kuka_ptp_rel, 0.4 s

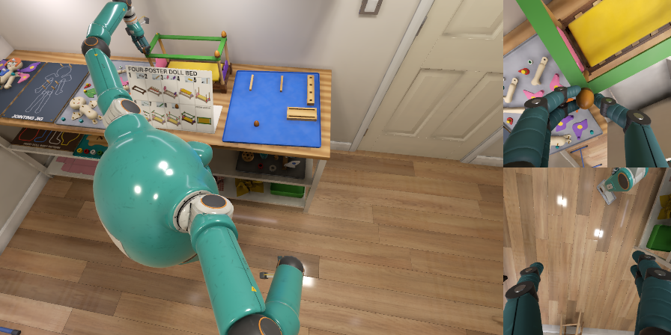R joints 65 134 -113 144 69 -36 -22, 112 -455 64, 1 1 -100, 64 77 1, 126, tips 0 -75 146, 12 74 147, -12 74 147. L joints 54 100 -47 45 -78 93 -119, 335 747 245, 1 0 -100, 12 -99 0, 15, tips 0 16 144, 12 -17 146, -12 -16 145. Torso joints 472. Base. Camera -9 -498 1024, 30 41 -86, 74 -67 -5

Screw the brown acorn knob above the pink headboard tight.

L: PTP_REL {A1 -0.61, A2 0.27, A3 0.36, A4 0.54, A5 0.11, A6 -0.25, A7 -10.75}
L: GRIP(0.1)
